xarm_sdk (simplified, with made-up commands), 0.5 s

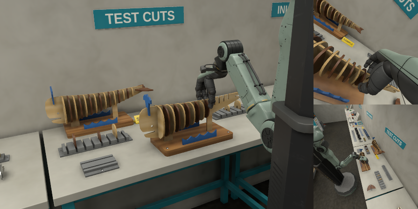R 505 162 960, 7 2 -100, 95 32 7, 51, tips 19 21 148, 28 99 150, 5 83 148, -16 86 146. Base. Camera -574 341 1307, 95 2 -31, 1 -100 -5
arm.set_servo_cartesian([504.9, 162.1, 960.1, 175.7, 0.4, 108.4])
arm.set_gripper_position(376)
arm.move_thumb(18.9, 20.7, 148.5)
arm.move_index(28.0, 98.7, 150.4)
arm.move_middle(5.5, 83.0, 148.2)
arm.move_ring(-16.1, 86.0, 145.7)
base.move(0.0, 0.0, 0.0)

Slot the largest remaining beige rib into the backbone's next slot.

arm.set_servo_cartesian([504.7, 162.1, 975.6, 175.8, 0.4, 108.4])
arm.set_gripper_position(557)
arm.move_thumb(19.8, 9.6, 148.5)
arm.move_index(26.8, 106.3, 150.2)
arm.move_middle(5.5, 102.0, 149.5)
arm.move_ring(-16.1, 102.7, 145.8)
